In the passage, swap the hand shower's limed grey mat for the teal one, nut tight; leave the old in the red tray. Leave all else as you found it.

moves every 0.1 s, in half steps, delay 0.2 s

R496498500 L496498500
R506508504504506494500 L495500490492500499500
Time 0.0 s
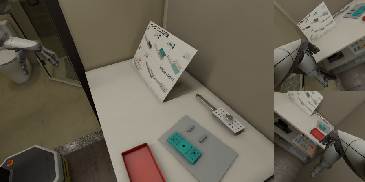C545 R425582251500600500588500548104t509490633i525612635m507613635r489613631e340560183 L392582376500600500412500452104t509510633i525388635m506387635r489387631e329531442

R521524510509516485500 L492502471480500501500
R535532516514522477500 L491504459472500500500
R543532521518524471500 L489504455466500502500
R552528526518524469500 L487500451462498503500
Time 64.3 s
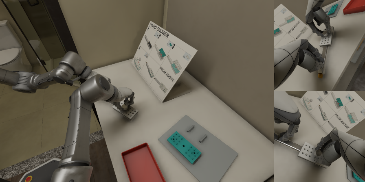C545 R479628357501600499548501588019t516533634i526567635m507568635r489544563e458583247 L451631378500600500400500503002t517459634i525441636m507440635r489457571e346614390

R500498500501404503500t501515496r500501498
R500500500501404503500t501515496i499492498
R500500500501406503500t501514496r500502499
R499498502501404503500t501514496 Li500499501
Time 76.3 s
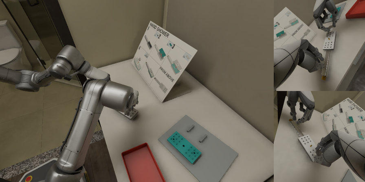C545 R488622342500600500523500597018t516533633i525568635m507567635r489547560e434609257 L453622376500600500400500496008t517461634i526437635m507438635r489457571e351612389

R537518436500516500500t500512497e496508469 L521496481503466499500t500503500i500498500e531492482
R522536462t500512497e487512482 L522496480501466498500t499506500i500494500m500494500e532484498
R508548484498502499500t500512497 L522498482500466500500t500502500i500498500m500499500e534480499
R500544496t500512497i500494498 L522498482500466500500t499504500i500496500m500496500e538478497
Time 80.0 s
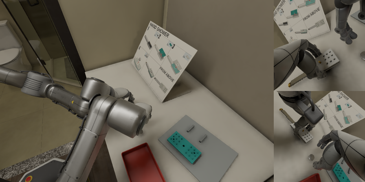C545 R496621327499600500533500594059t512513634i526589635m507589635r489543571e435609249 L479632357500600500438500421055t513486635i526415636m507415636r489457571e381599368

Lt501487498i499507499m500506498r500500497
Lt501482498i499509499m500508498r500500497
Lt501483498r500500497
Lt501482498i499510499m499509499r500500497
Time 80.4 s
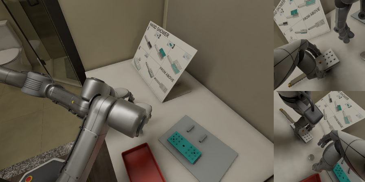C545 R496621327499600500533500594071t512508634i526594635m507594635r489543571e435609249 L479632357500600500438500421054t513485634i525416635m507416635r489457569e381599368

Lt501482498r500500497
R497496501 Lt501482498r500500497
Lt501482498m500509498r500499497
Lt501482498r500499497
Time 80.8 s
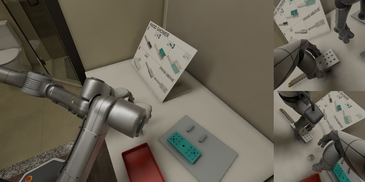C545 R496621327499600500533500594071t512507634i526594635m507594635r489543571e435609249 L479632357500600500438500421053t513485634i525416635m506416635r489457565e381599368

Lt501482498r500499497
L497490501t501482498
L497474501t500482498r500499498
L497460501t500482498e513484509
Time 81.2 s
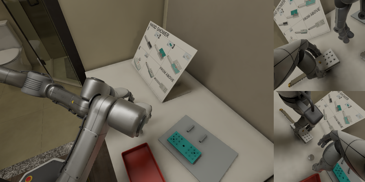C545 R496621327499600500533500594071t512507634i526594635m507594635r489543571e435609249 L479631357500600500438500421053t513485634i525417635m507416635r489455562e381599368

L495454502t500481498r500498499
L490456511500504500500t500481497
L484460523500508500500t500481497
R493498510500504500500 L471468544499512502500t500481497
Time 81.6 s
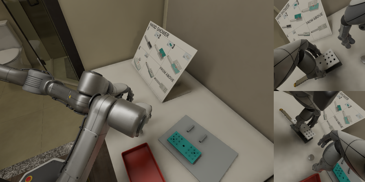C545 R497621327499600500533500594071t512507634i526594635m507594635r489543571e435609249 L479623358501600500437500422053t513486634i525417635m507416635r489453560e383597371

R486498524500510500500 L458476564499518502500t500482498e465500579
R477496545498518499500 L450482580500522500500t500482498e451482619
R470496563498524499500 L444482588500526500500t500482498e440474627
R466498572501528498500 L442482587499526502500t500481497e434482603
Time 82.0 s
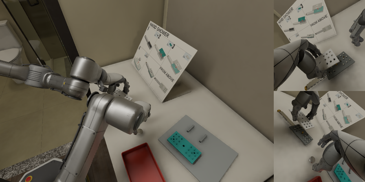C545 R494621332499600500540500592071t512507634i526594635m507594635r489543571e434610253 L471617370500600500428500431053t513486634i525417635m507416635r489453560e375596388

R465498570501528498500 L448482581497524501500t500481497e435490579
R471496557499524497500e493498541 L458484566498520499500t500481497e444492561
R479498541499518497500e505492521 L469488547500514500500t500482498
R488500523500512500500e504494513 L480494526499508502500t500482498i500509499
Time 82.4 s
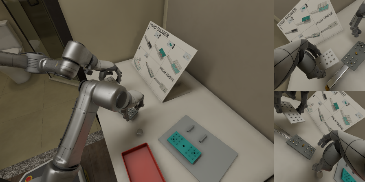C545 R487620348500600500559500581071t512507634i526595635m507594635r489543571e430612264 L460614389501600500416500446053t513486634i525417635m507416635r489453560e361593407

R495498511 L493494510t500481498
R497498501 Lt500481497
Lt500481497
Lt499481497
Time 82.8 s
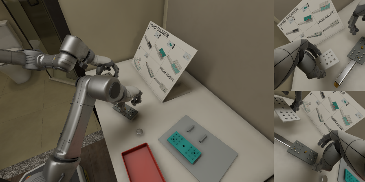C545 R486620351499600500562501578071t512507634i526595635m507594635r489543571e430611266 L458613392500600499415499448053t513486634i526417636m507416635r489453560e358593410

Lt499482498
Lt499482498
R499498497 Lt499482498
Lt499481497
R499498497 Lt499481497
Lt499481497
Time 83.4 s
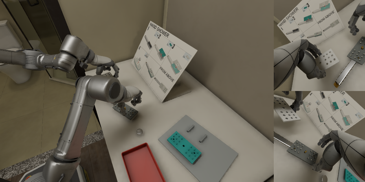C545 R486621350499600500562500579071t512507634i526595635m507594635r489543571e430611266 L458613392500600499415499448053t513486634i526417636m507416635r489453560e358593410

Lt499481498
R497500501 Lt499482498
R487506509 Lt499482498
R475514519e498502499 Lt499481497
R467520526501500498500e502500492 Lt499481497
R467526526t500501500i500499500m499499500e495504497 Lt499481497
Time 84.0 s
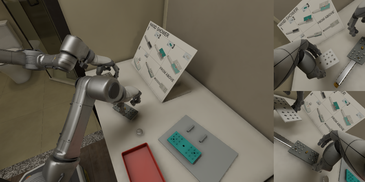C545 R484622353499600500562500579071t512507634i526595635m507594635r489543571e429612266 L458613392500600499415499448053t513486634i526417636m507416635r489453560e358593410

R476532517 Lt499481497
R487532509t501503500i500498500m500498500 Lt499482497
R495530502t501506500i500495500m500495500 Lt499482497
R498526499t501509500i500492500m500492500 Lt499481498
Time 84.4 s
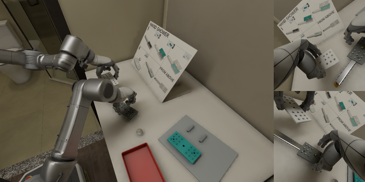C545 R479629357500600500562500579069t512509634i526594635m507593635r489543571e427613266 L458613392500600499415499448053t513486634i526417636m507416635r489453560e358593410

R499516497t502511500i500490500m500490500 Lt499481498
Rt500499500i500489500m500490500 Lt499481498
Rt500503500i499500500m500500499 Lt499481497
Rt500511499i499498500m500498499r500501497 Lt499481497
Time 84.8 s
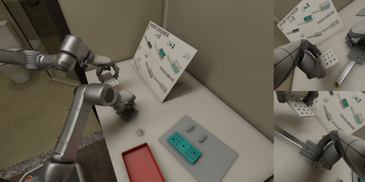C545 R479633357500600500562500579055t513514634i526585636m507585636r489543571e426614265 L458613392500600499415499448053t513486634i526417636m507416635r489453560e358593410

Rt502520498i499497500m500497499r500500497 Lt499481497
Rt501518498i500495499m500495499r500500497 Lt499482497
Rt501518498i500491499m500491499r500500497 Lt499482497
Rt501517497i500490498m500490498r500500497 Lt499481497
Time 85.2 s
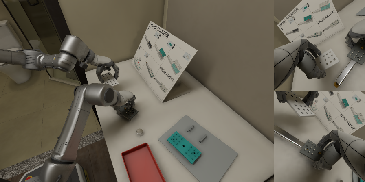C545 R479633357500600500562500579053t513517634i525586636m507586635r489543568e426614265 L458613392500600499415499448053t513486634i526417636m507416635r489453560e358593410

R500496500t501517497i499490499r500500497 Lt499481498
R498482499t501518497r500501497 Lt499482498
R498466499t501519497m499492498r500501497 Lt499482498
R499458497t501518497r500501497 Lt499481497
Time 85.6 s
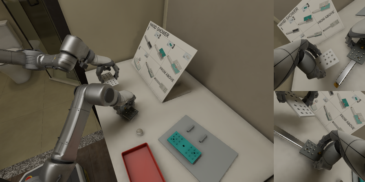C545 R479631357500600500562500579053t513516634i526585635m507585635r489544564e426614265 L458613392500600499415499448053t513486634i526417636m507416635r489453560e358593410

R498456495t501518497r500501498 L496498498t499481497
R502462483500502500500t501518497r500501498 Lt499481497
R507468468498506499500t501518497r500501499 Lt499482497
R515478445496512498500t501518497r500501499 Lt499482497
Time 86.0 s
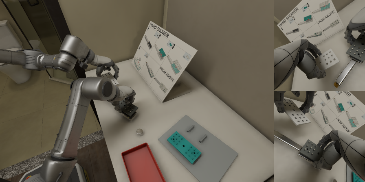C545 R480623355500600500562499578053t513516634i525585635m507585635r489545561e429612266 L458613392500600499415499448053t513486634i526417636m507416635r489453560e358593410

R521490423496516498500t501518497 Lt499482498
R526496410495518497500t501518498 Lt499481498
R526496405496520496500t501518498 Lt499481498i498509499
R526496404495520497500t501518497 Lt499481497
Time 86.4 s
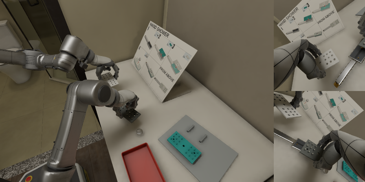C545 R484621340502600498571500571053t513516634i525585635m507585635r489546560e428614257 L458613392500600499415499448053t513486634i526417636m507416635r489453560e358593410

R527496402495520497500t501518497i500491499 Lt499481497
R527496402493522496500t501518497 Lt499482497
R526498404493522496500t501518497 Lt499482497
R527498404495520497500t501518497 Lt499482497
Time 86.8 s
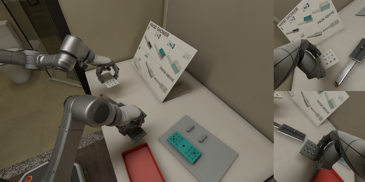C545 R490620319504600494581500559053t513516634i526585635m507585635r489546560e427616245 L458613392500600499415499448053t513485634i525416636m507416635r489453560e358593410

R526496404496520496500t500518497 Lt499482497
R526496410494520495500t500518497 Lt499482497
R522496421495516497500t500518497 Lt499482498
R516496441496512498500t500518497 Lt499482498
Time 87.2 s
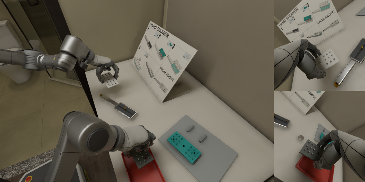C545 R496620298506599490589499546053t513516634i526585635m507585635r489546560e424616234 L458613392500600499415499448053t513486634i525417636m507416635r489453560e358593410

R511496461496510498500t500518497 Lt498482498
R503498481t500518497 Lt498481497
R498498495t500518497 Lt498481497
Rt500518497 Lt498481497
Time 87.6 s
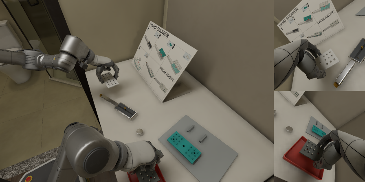C545 R499620288506599488592500539053t513516634i526585635m507585635r489546560e424616229 L458613392500600499415499448053t513486634i525417636m507416635r489453560e358593410

Rt500518497 Lt498482497i500509498
Rt500518497 Lt498482497
Rt500518497m500492499 Lt498482497
Rt500518497 Lt498481497i499509499
R497498501t500518497 Lt498481497
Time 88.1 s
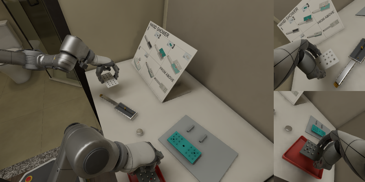C545 R499620288506599488592500539053t513516634i526585635m507585635r489546560e424616229 L458613392500600499415499448053t513486634i526417635m507416635r489453560e358593410

Rt500518497m500491498 Lt498481497
Rt500518497 Lt498482498
Rt500518497 Lt498482498
Rt500518497 Lt498482498
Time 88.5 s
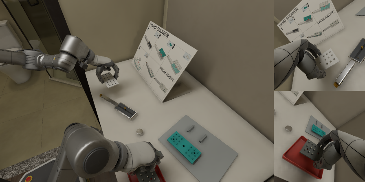C545 R499620288506599488592500539053t513516634i526585635m507586635r489546560e424616229 L458613392500600499415499448053t513486634i526417635m507416635r489453560e358593410

R496506503t500518497 Lt498481498
R497524505t500518497 Lt498481497m500509497
R497538505500502500500t501518497 Lt498481497
R497540505t501518497 Lt498481497
R496538503t501518497 Lt498481497
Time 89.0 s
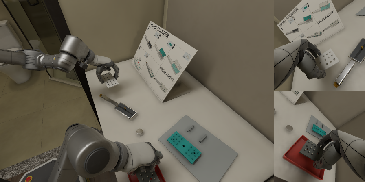C545 R499624289505599487592500539053t513516634i526585635m507586635r489546560e422617229 L458613392500600499415499448053t513486634i526417635m507417635r489453560e358593410

R497534501t501518497 Lt498481497
R497526501t501518497 Lt498481497
R497520501t501518497 Lt498481497
R496516500t500509499i499496499m500496499e498500495 Lt497481497
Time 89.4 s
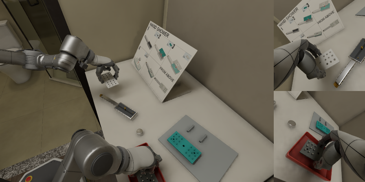C545 R499632290505599487592500538053t513516634i526585635m507585635r489546560e418619229 L458613392500600499415499448053t513486634i526417635m507417635r489453560e358593410

Rt500501500i500501500m500500501 Lt497481497
R498514499t500499500m501500501 Lt497481497
Rm501501500 Lt497481497
Rt500500499i500501500m501502500 Lt497481497
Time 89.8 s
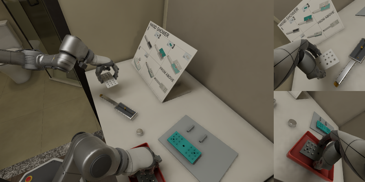C545 R499632290508599488592497538055t513515634i526586635m507586635r489546560e417619228 L458613392500600499415499448053t513486634i526417635m507417635r489453560e358593410

Rt500499500 Lt497481497
Rt499496500i500505500m501506501r500500501 Lt497481497
Rt499495500m501508501r500498505 Lt497481497
Rt500497500m501508501r500497507 Lt497481497
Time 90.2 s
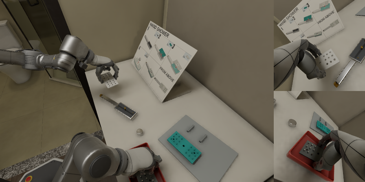C545 R499633290508599488592497538058t512513634i526587635m507587634r489546560e417619228 L458613392500600499415499448053t513486634i526417635m507417635r489453560e358593410

Rm501508501r500497507 Lt497481497
R498500499m501509502r500499506 Lt497481497
R498480499t499496500m501510502 Lt497481497
R504458500 Lt497481497
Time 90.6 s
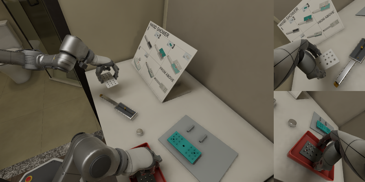C545 R499632290508599488592498538062t512513634i526591635m507590635r489543569e417619228 L458613392500600499415499448053t513486634i526417635m507417635r489453560e358593410

R508442502r500500501 Lt497481497
R525448508501496503500t500499500i499501500m499497499 Lt497481497
R555466515503488504500i499502500m499496499 Lt497481497
R581484521506482505500m499496499 Lt497481497
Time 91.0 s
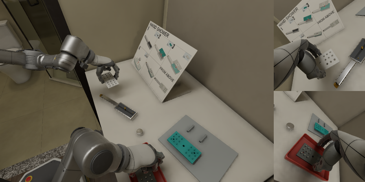C545 R501624290506599488592499539070t512508634i526591635m508598636r489543571e424616230 L458613392500600499415499448053t513486634i526417635m507417635r489453560e358593410

R595492526509480505500m500499500 Lt497481497
R601494527510480503500 Lt497481497
R601494527508480502500 Lt497481497
R596492526508482502500t500499500i500501500 Lt497481497
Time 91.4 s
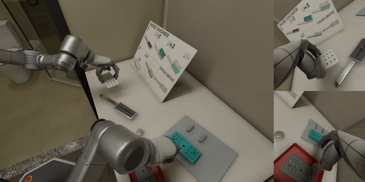C545 R519621295503600493586502551069t512508634i525593635m507594635r489543571e438606235 L458613392500600499415499448053t513486634i526417635m507417635r489453560e358593410

R590492526508482502500 Lt497481497
R573494519507486499500 Lt497481497
R552496513505490498500 Lt497481497
R528496507 Lt497481497
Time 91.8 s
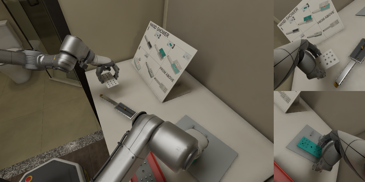C545 R540620301500600498578502562070t512508634i525594635m507594636r489543571e451594242 L458613392500600499415499448053t513486634i526417635m507417635r489453560e358593410

R508496502503498499500 Lt497481497
R497498501 Lt497481497
R496498500501500498500 Lt497481497
R497498501 Lt497481497
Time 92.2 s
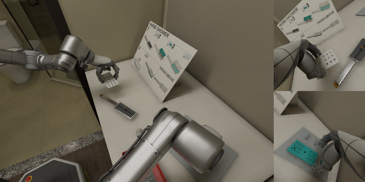C545 R545620302499600500576501565070t512507634i525594635m507594636r489543571e453591244 L458613391500600499415499448053t513486634i526417635m507417635r489453560e358593410

R491504509 Lt497481497
R483512520501502498500 Lt497481497
R476520530 Lt497481497
R471526535499502497500t500501500 Lt497481497
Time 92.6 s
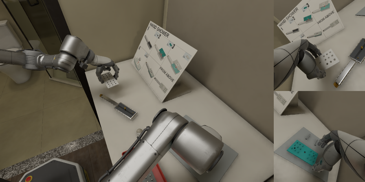C545 R544621304500600500576500565070t512507634i525594635m507594636r489543571e452593245 L458613391500600499415499448053t513486634i526417635m507417635r489453560e358593410

R476530530 Lt497481497
R485532517500502500500 Lt497481497
R493532505t501504500i500496500m500496500 Lt497481497m500508498
R496530503500500500500t501507500i500493500m500493500 Lt497481497
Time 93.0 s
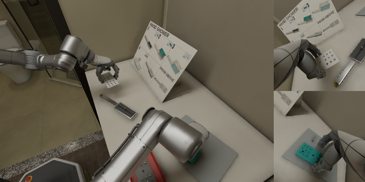C545 R540628310501600500577499564070t512508634i525594635m507594636r489543571e448597247 L458613392500600499415499448053t513486634i526417635m507417635r489453560e358593410

R497520501t502510500i500490500m500490500 Lt497481497
Rt501505500i500489500m500489500 Lt497481497
R496498498t500501500i500501500m500500499 Lt497481497
Rt500507500i500499500m500499499r500501498 Lt497481497
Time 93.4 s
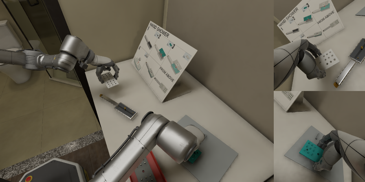C545 R540633311501600500577500564056t513514634i525586635m507586636r489543571e447598248 L458613391500600499415499448053t513486634i526417635m508416635r489453560e358593410

Rt501516498i500497499m500497498r500500497 Lt497481497
Rt501517498i500494499m500494499r500500497 Lt496481497
Rt501517498i499490499m500490498r500500497 Lt496481497
Rt501516498i499489499m499489498r500500497 Lt496481497
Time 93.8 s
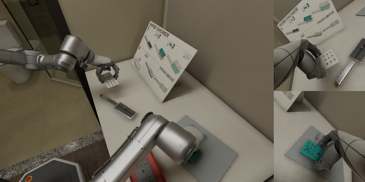C545 R540633310501600500577499564054t513517634i526586635m507587635r489543568e447598248 L458613391500600499415499448053t513486634i526417635m508416635r489453560e358593410

Rt501516498r500500497 Lt496481497
R497486501t501517497r500501497 Lt496481497
R497470501t501518497r500501497 Lt496481497
R497458501t501518497i499491499r500501497 Lt496481497i500509499
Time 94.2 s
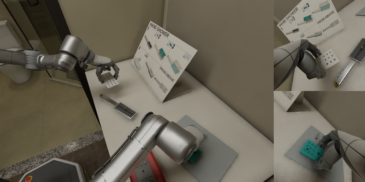C545 R540633311501600500577500564053t513516634i525585635m507585635r489544565e448598248 L458613392500600499415499448053t513486634i526417635m508416635r489453560e358593410

R495454502t501518497m500491498 Lt496481497
R486456511500498500500t501518497r500501498 Lt496481497
R472464524500496500500t501518497 Lt497481497
R456476543500494500500t501518497r500501499 Lt497481497
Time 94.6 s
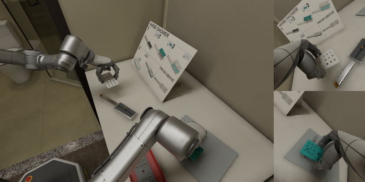C545 R539625311501600500577499564053t513516634i525585635m507585635r489545562e449596248 L458613391500600499415499448053t513486634i527417635m508416635r489453560e358593410

R438488560500492500500t501518497r500501499 Lt497481497
R426494570500490500500t501518497 Lt497481497
R422496575499490502500t501518497 Lt497481497
R420496574499490502500t500518497 Lt497481497
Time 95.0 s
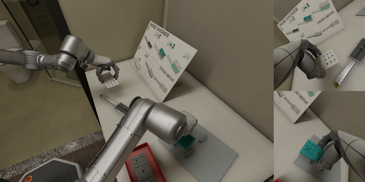C545 R529621321501600500574499567053t513516634i525585635m507585635r489546560e446600252 L458613392500600499415499448053t513486634i527417635m508416635r489453560e358593410

R419496576500490500500t500518497 Lt497481497
R421496576500490500500t500518497 Lt497481497
R422496575499490502500t500518497 Lt497481497
R424496571500490500500t500518497 Lt497481497
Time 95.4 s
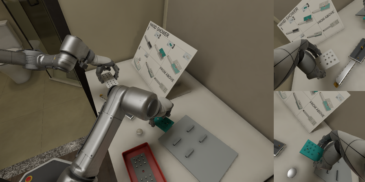C545 R512620338502600500569499573053t513516634i525585635m507585635r489546560e441604259 L458613392500600499415499448053t513486634i527417635m508416635r489453560e358593410

R428496567500490500500t500518497 Lt497481497
R441496555501492503500t500518497 Lt497481497
R458496539501494503500t500518497 Lt497481497
R476498521t500518497 Lt497481497
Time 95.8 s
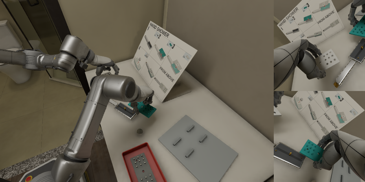C545 R496620354501600500563499577053t513516634i525585635m507585635r489546560e436606268 L458613392500600499415499448053t513486634i527417635m508416635r489453560e358593410

Rt500518497i500491499 Lt497481497
Rt500518497 Lt497481497
R499496497t500518497 Lt498481497
Rt500518497 Lt498481497
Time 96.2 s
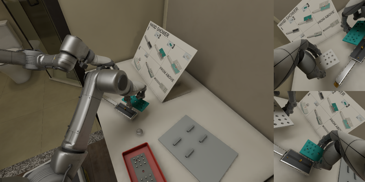C545 R492620358500600500562500579053t513516634i526585635m507585635r489546560e435606270 L458613392500600499415499448053t513486634i527417635m508416635r489453560e358593410

Rt500518497 Lt498481497
Rt500518497 Lt498481497
R499498497t500518498 Lt498482497
Rt500518498 Lt498482497
R499498497t500518497 Lt498481497
Rt500518497m500492499 Lt498481498
Rt500518497 Lt498481498
